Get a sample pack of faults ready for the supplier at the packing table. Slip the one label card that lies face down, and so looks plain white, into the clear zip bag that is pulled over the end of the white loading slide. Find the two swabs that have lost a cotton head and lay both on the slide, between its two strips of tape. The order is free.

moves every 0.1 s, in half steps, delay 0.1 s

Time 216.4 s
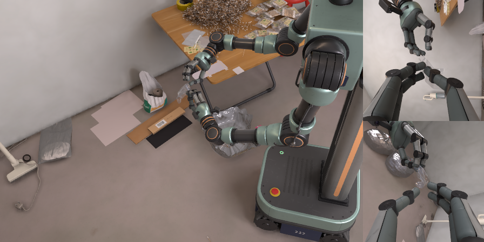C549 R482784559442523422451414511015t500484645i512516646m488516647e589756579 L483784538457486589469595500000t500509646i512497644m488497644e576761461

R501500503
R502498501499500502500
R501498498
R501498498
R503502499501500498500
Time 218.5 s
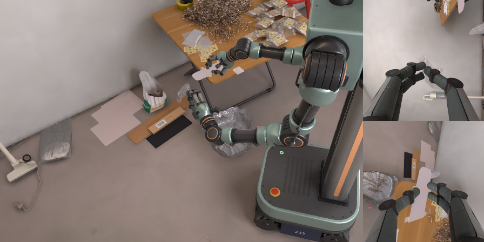C549 R509809607442572538447431549015t500484645i512516646m488516647e620762562 L483784538457486589469595500000t500509646i512497644m488497644e576761461

R576506541528538511500
R575508529529530514500
R574512515529522514500
R568516502527514513500
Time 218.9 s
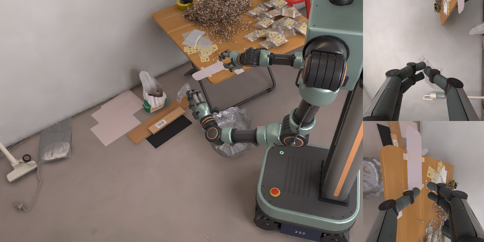C549 R525809617450556566468417546015t500484645i512516646m488516647e629761556 L482784538457486589469595500000t500509646i512497644m488497644e576761461

R563522487522506510500
R558528476517498510500
R549530466514494508500
R540530463510490506500
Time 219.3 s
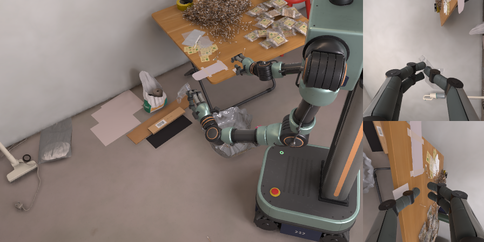C549 R539814616449539577478408533015t500484645i512516646m488516647e639759550 L483784538457486589469595500000t500509646i512497644m488497644e576761461

R533528463505488503500
R528528468501492503500
R514530483501502503500
R501534498502512501500
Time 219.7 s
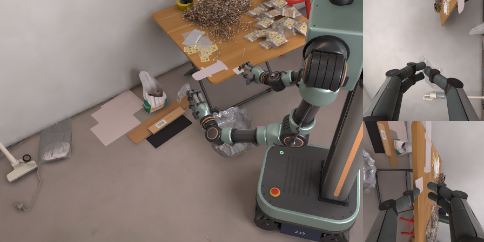C549 R547821608443535574479406527015t500484645i512516646m488516647e644756547 L483784538457486589469595500000t500509646i512497644m488497644e576761461

R494526506500514500500
R495516504500510500500
R499506502500506500500 L503498499
R502500501
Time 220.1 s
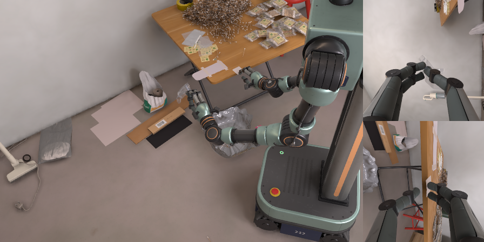C549 R546827608449534579482406528015t500484645i512516646m488516647e637758547 L482784538457486589469595500000t500509646i512497644m488497644e576761461

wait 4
R500498500
hold
R500500500
hold
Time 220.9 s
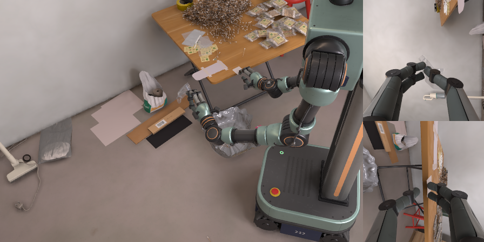C549 R546827609450534580482406529015t500484645i512516646m488516647e637758547 L483784538457486589469595500000t500509646i512497644m488497644e576761461

hold
hold
R500494504
R497492510
R494492515
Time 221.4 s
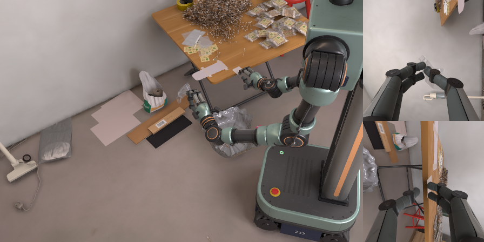C549 R546827609450534580482406529015t500484645i512516646m488516647e637758547 L483784538457486589469595500000t500509646i512497644m488497644e576761461

R492496518
R493496517
R496496511
R498494508
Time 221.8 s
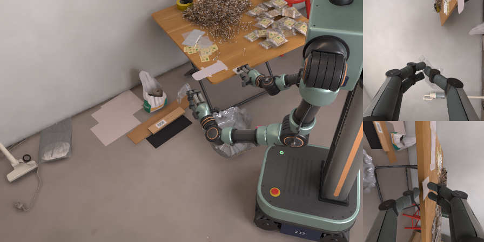C549 R544826613450534579482406529015t500484645i512516646m488516647e636759550 L483784538457486589469595500000t500509646i512497644m488497644e576761461

R497492505
R499490502
R500488500
R503490499
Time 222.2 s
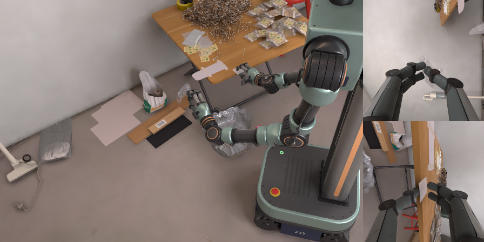C549 R544825614450534579482406529015t500484645i512516646m488516647e636759550 L483784538457486589469595500000t500509646i512497644m488497644e576761461

R503492499
hold
R500496500
hold
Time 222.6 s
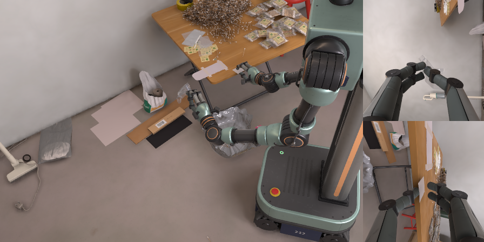C549 R544823614450534579482406529015t500484645i512516646m488516647e637759550 L483784538457486589469595500000t500509646i512497644m488497644e576761461

hold
Rt500505500i500494500m500494500
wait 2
Rm500497500
Rt500502500
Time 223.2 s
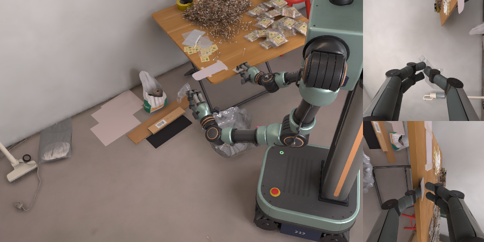C549 R544823614450534579482406529005t500488645i512511647m488511647e637759550 L483784538457486589469595500000t500509646i512497644m488497644e576761461

Rt500502500
Rt500503500
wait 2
Rt500502499
hold
Rt500501498
Rt500502498i500496499m500496499
hold
Rt500502500i500497499m500497499
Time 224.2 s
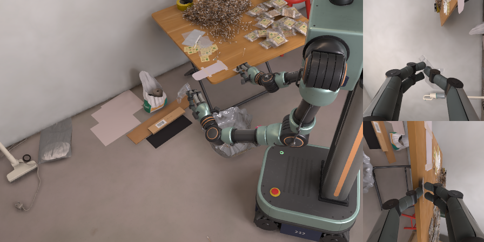C549 R544823614450534579482406529000t500491644i512508646m488508646e637759550 L483784538457486589469595500000t500509646i512497644m488497644e576761461

Rt500502501
Rt500500501
hold
Rt500498501
hold
Rt500497502
Rt500496502
Rt500495502
hold
Rt500494501
hold
R500494500t500494501
R503484499499500497500
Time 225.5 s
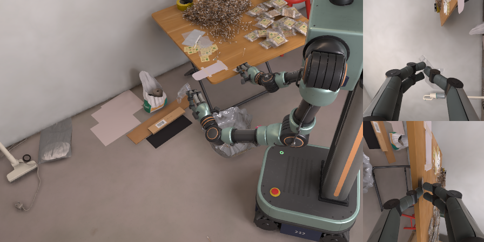C549 R544823614450534580482406529000t500491645i512507646m488507646e637759550 L483784538457486589469595500000t500509646i512497644m488497644e576761461

R503472499504498493500t500497501
R498460499507494488500t500502500
R491454495511492481500t500504500
R490470494511494485500t500504499
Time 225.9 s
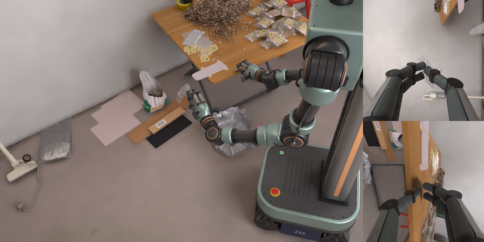C549 R544818614450535579476406526003t500487646i512507645m488506646e639758549 L483784538457486589469595500000t500509646i512497644m488497644e576761461

R495488497
hold
hold
R504492498492502498500t500498500i500504501m500504501
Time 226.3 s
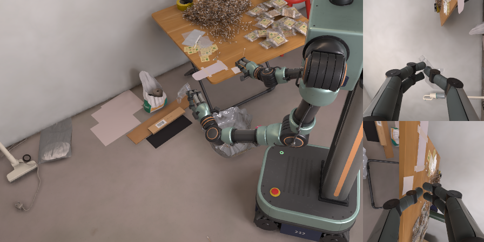C549 R542814613450534580470407521000t500490646i512507645m488506646e639758547 L483785538457486589469595500000t500509646i512497644m488497644e576761461

R504486493482504495500t500490500i500512501m500512501
R505484491476504493500t500482500i500520501m500520501
R506486490474504492500t500477500i500521501m500524500
R505490491474506492500t500473500i500524501m500527500
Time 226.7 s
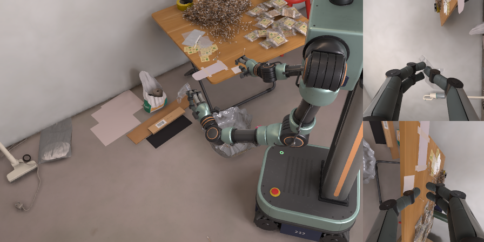C549 R543812612453544576467411531017t500482646i512516646m488516647e641757546 L483784538457486589469595500000t500509646i512497644m488497644e576761461

R505492491473506491500t500472500i500529500m500528500
R505494491473506491500t500475500i500531500m500529500
R505498491473508491500t500473500i500531499m500524500
R505506491474508492500t500478500i500521500m500524499
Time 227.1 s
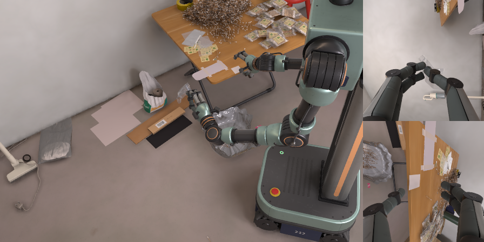C549 R544811610460562568463422550082t500449646i512549648m488549648e641757547 L483784538457486589469595500000t500509646i512497644m488497644e576761461

R505518491474508492500t500486500i500512499
R505528491475508491500t500494500i500508499m500510499
R505536491477506492500t500495499
R504542493480506491500
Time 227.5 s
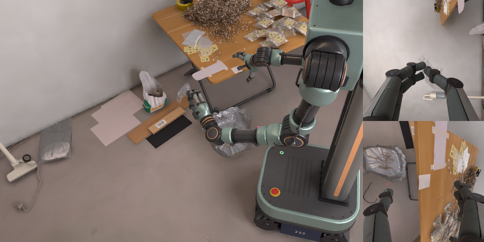C549 R545815608468576557461435566126t500428646i512571647m488573647e639759551 L483784538457486589469595500000t500509646i512497644m488497644e576761461

R503544495483506493500t500498499
R503538495487506495500
R504530498490504497500
R504520498492502498500
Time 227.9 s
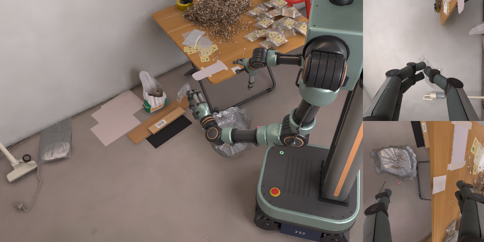C549 R546825606475584548461446575126t500425645i512574646m488574646e635760556 L483784538457486589469595500000t500509646i512497644m488497644e576761461

R501514498495502497500
hold
R501500498
hold
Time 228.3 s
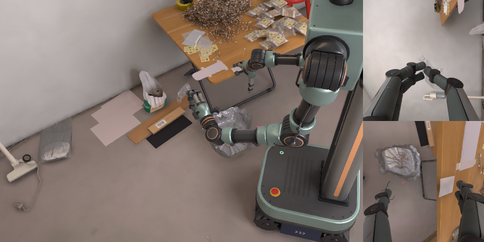C549 R546828606478587545461450577126t500425645i512574646m488574647e634761558 L483784538457486589469595500000t500509646i512497644m488497644e576761461

hold
hold
R500504500
R500508500
R500508500
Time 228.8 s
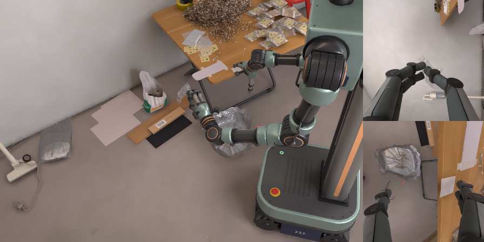C549 R546829606478587545461450577126t500425645i512574646m488574647e634761558 L483784538457486589469595500000t500509646i512497644m488497644e576761461

R501508498
R501508498
R500508500
R502506501
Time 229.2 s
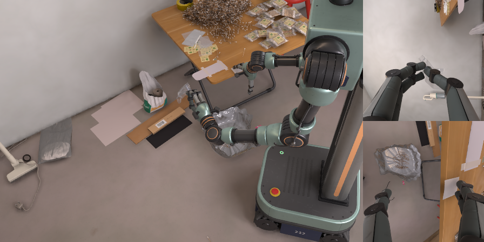C549 R546831606478587545461450577126t500425645i512574646m488574647e633761558 L483784538457486589469595500000t500509646i512497644m488497644e576761461

R502506501
R501506498499500502500
R501504498
R501504498
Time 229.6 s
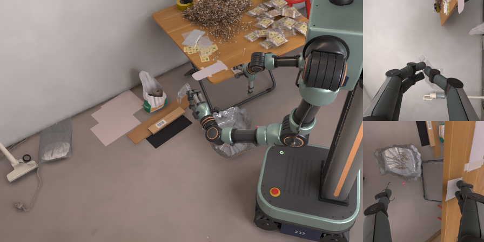C549 R546833606477587545462450578126t500425645i512574646m488575646e633761558 L483784538457486589469595500000t500509646i512497644m488497644e576761461

R500506500
R500498500
R503496499i500498501m500497501
Ri500498501
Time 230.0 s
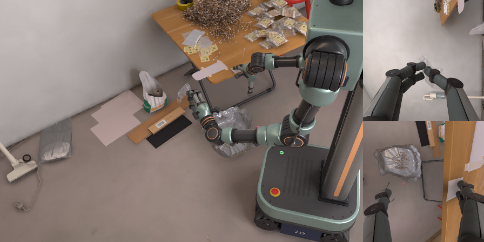C549 R546833606477586545462450577126t500425645i512575646m488575646e633761558 L483784538457486589469595500000t500509646i512497644m488497644e576761461

hold
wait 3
R500502500
R503502499500498500500m500498501
R509502496500496500500i500498501
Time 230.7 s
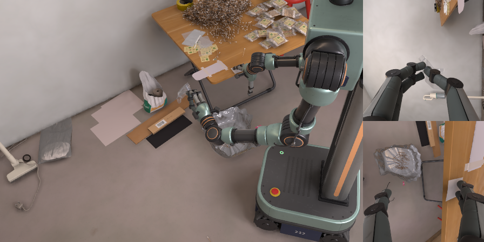C549 R546833606477586545461450577126t500424645i512575646m488575646e633761558 L483784538457486589469595500000t500509646i512497644m488497644e576761461

R513502494498492499500i500497501
R516500493498492499500
R516500493501492498500m500496502
R512502495500494500500i500496501
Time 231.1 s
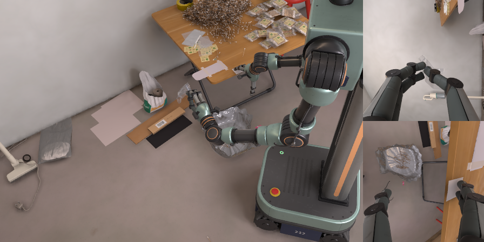C549 R548833605475586544457450575126t500424645i512575646m488575646e636760558 L483784538457486589469595500000t500509646i512497644m488497644e576761461

R506502497498496499500
Ri500496502m500496502
R501496498m500495502
R501482498
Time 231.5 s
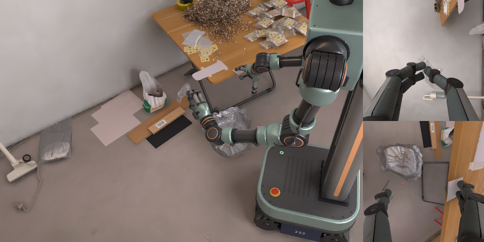C549 R549833605474586543455449574126t500424645i512575646m488575646e638760558 L483784538457486589469595500000t500509646i512497644m488497644e576761461

R500474500
R502482501i500500499m500500499
Ri500502499m500502499
Rm500503499
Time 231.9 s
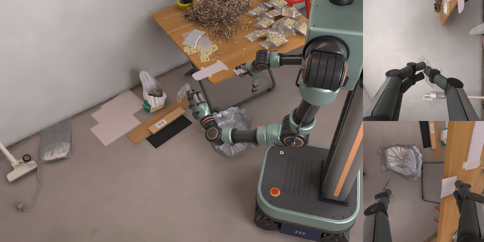C549 R550830605474587543455450574126t500424645i512571647m488571648e639759558 L483784538457486589469595500000t500509646i512497644m488497644e576761461

hold
R500498500502500501500t500507501i500494500m500495500
R500496500505500503500t500513500i500488500m500488500
R500496500509500505500t500512500i500489500
R498494499514502508500t500509499i500490499m500490499
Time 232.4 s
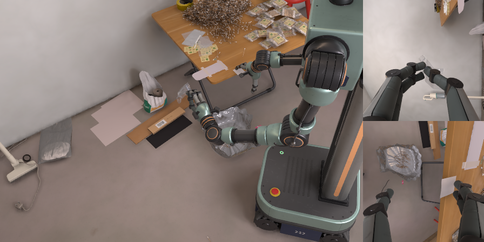C549 R550829605474586544456449573119t500431646i512567647m488568647e639759557 L483784538457486589469595500000t500509646i512497644m488497644e576761461

R498496499517502510500t500507499i500490499m500490499
R500496500517500510500t500505500i500489500m500489500
R500496500517500510500t500506500i500488500m500488500
R499496502517502510500t500506500i500488500m500488500
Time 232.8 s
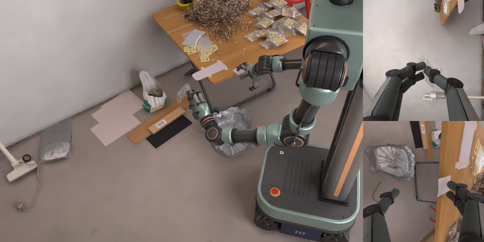C549 R549829605469578554460438567095t500442645i512554646m488554647e640758552 L483784538457486589469595500000t500509646i512497644m488497644e576761461

R499496502517502510500t500508500i500488500m500488500
R500496500517502510500t500508500i500488500m500488500
R500496500517502510500t500509500i500488500m500488500
R500496500517500510500t500509500i500488500m500488500
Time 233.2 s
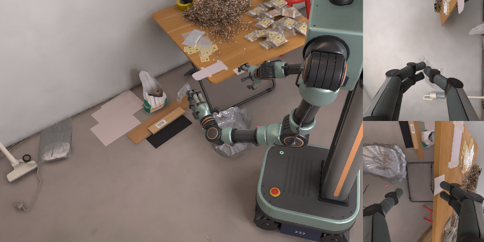C549 R549828606464568564466427559072t500450646i512540647m488540647e640758548 L483784538457486589469595500000t500509646i512497644m488497644e576761461

R499496502518500508500t500509500i500488500m500488500
R499496502518500508500t500510500i500488500m500488500
R498496499517502510500t500512500i500488500m500488500
R500496500517502510500t500512500i500489500m500489500
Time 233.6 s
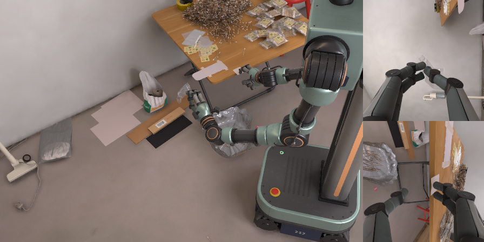C549 R548827606460557572471418549047t500461646i512526647m488526647e639757545 L483784538457486589469595500000t500509646i512497644m488497644e576761461

R499496502517500510500t500512500i500495500m500495500
R499498502517500510500t500512500i500496500m500496500
R499498502516500509500t500510500i500499500m500499500
R499496502514500508500t500506498i500493498m500493498
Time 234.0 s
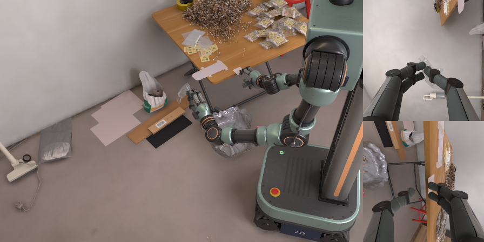C549 R548826607457544579478410538024t500476646i512517647m488517647e638757544 L483784538457486589469595500000t500509646i512497644m488497644e576761461

R500496500510500506500t500504500i500499500m500499500
R501498498506500506500t500505499i500496499m500496499
R501498498505500503500t500499501i500502501m500502501
R500498500503500502500t500501500
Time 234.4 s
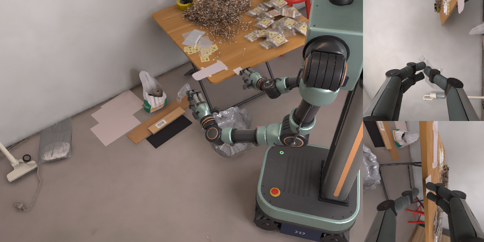C549 R547826607454536582483407531013t500483645i512513646m488514646e636758544 L483784538457486589469595500000t500509646i512497644m488497644e576761461

hold
Rt500501500m500501500
hold
R501498503
R498498508
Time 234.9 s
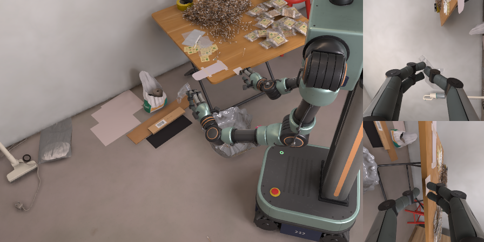C549 R547826607454534582484406530014t500484645i512514647m488515647e636758544 L483784538457486589469595500000t500509646i512497644m488497644e576761461

R496498516500502500500
R494498519
R491498520
R492498518
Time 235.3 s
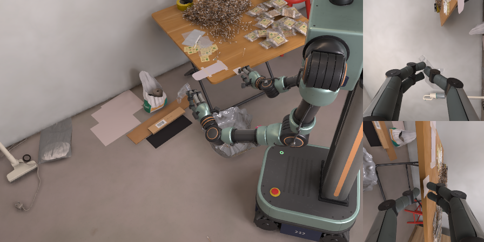C549 R546826610455534582484406530014t500484645i512514647m488515647e634759546 L483784538457486589469595500000t500509646i512497644m488497644e576761461

R493496517
R494496510
R496496507
R501496503
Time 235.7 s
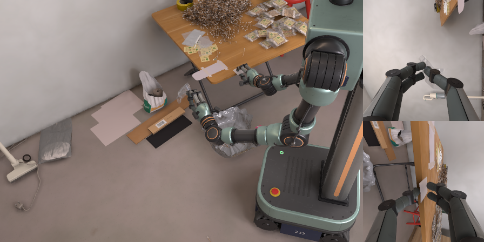C549 R544826613455534582484406530014t500484645i512514647m488515647e633760549 L483784538457486589469595500000t500509646i512497644m488497644e576761461

R501492503
R500490500
R501490498
R501490498
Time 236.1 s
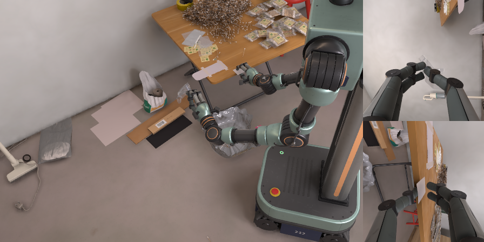C549 R544824614455534582484406530014t500484645i512514647m488515647e634760549 L483784538457486589469595500000t500509646i512497644m488497644e576761461

R502490501
hold
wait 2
Rt500505500i500495500m500495500
hold
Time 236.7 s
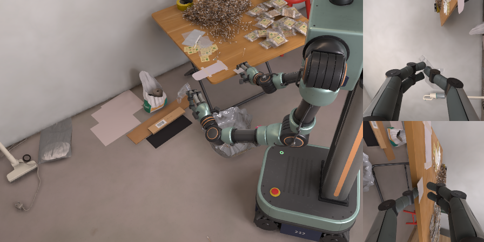C549 R544823614455534582484406530014t500484645i512514647m488515647e634759549 L483784538457486589469595500000t500509646i512497644m488497644e576761461

R501498498
hold
hold
Rm500499500
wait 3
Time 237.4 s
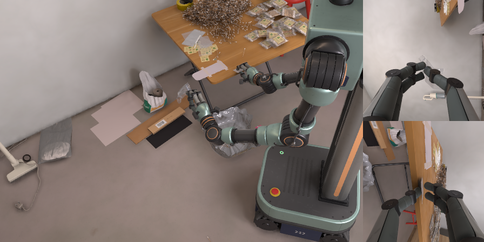C549 R544823614455534582484406530004t500489645i512510647m488510647e634759549 L483784538457486589469595500000t500509646i512497644m488497644e576761461

Rt500504500i500497499m500496499
hold
Ri500497499m500497499
Rt500504498
Rt500505498
hold
Rt500501500
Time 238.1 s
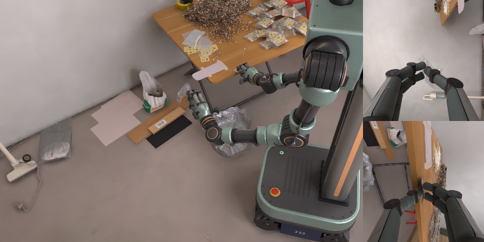C549 R544823614455534582484406530000t500493645i512507646m488507646e634759549 L483784538457486589469595500000t500509646i512497644m488497644e576761461

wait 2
R500494500
R500490500
R501484498501498498500
R501476498503498495500
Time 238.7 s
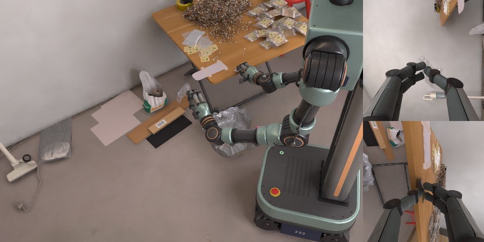C549 R544822614455534582484406530000t500493645i512507646m488507646e635759548 L483784538457486589469595500000t500509646i512497644m488497644e576761461

R503470499505496491500
R501464498508494486500
R490460494511492481500
R482460492511492476500
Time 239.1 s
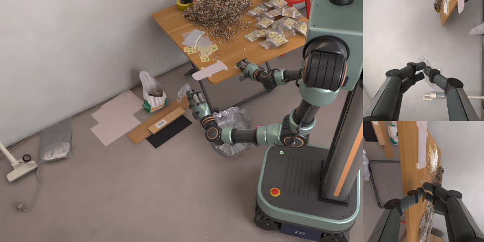C549 R543815614455534582475407525000t500493645i512507646m488507646e637758547 L483784538457486589469595500000t500509646i512497644m488497644e576761461

R481468505505496480500
R482476520496502486500
R479480525488502489500
R474482522483498486500
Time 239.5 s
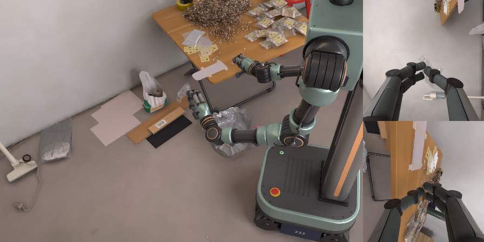C549 R539809615458539582462411523000t500493645i512507646m488507646e635759546 L483784538457486589469595500000t500509646i512497644m488497644e576761461

R467484513479490484500
R460486502477484484500
R458490490477478484500
R454492480477472484500
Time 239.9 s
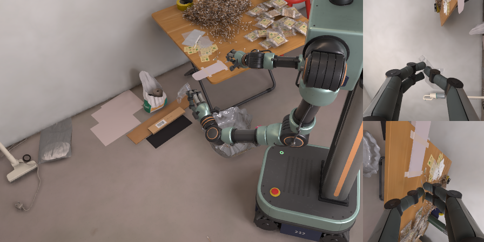C549 R531807617457556571449420533000t500493645i512507646m488507646e631760552 L483784538457486589469595500000t500509646i512497644m488497644e576761461

R450492471477466484500
R448494461477460487500
R450496451478452490500
R453496445478448490500
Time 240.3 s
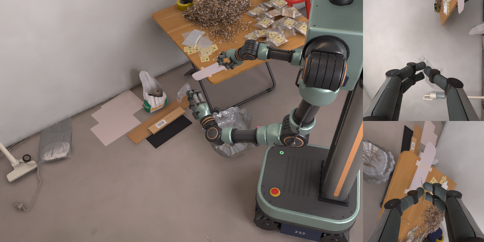C549 R520806609449571548432432529000t500493645i512507646m488507646e627762558 L483784538457486589469595500000t500509646i512497644m488497644e576761461

R457496438480444491500
R460496433481442494500
R466498430480440498500
R472498429479438500500
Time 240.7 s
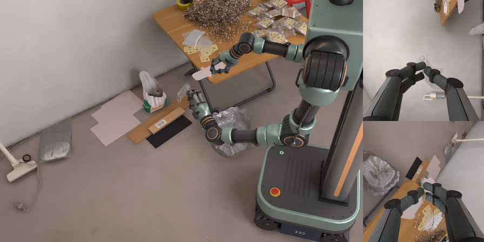C549 R510806595440579513421439507000t500493645i512507646m488507646e622762564 L483784538457486589469595500000t500509646i512497644m488497644e576761461

R476496429479438504500
R483492430479436509500
R490490432479438513500
R495486437478440518500
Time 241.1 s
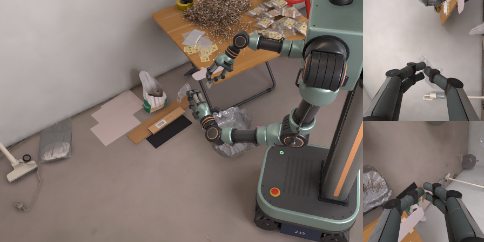C549 R506804578441576473427435479000t500493645i512507646m488507646e618762572 L483784538457486589469595500000t500509646i512497644m488497644e576761461

R499482446475446523500
R499474453474448529500
R502468464474454533500
R502462476474460538500
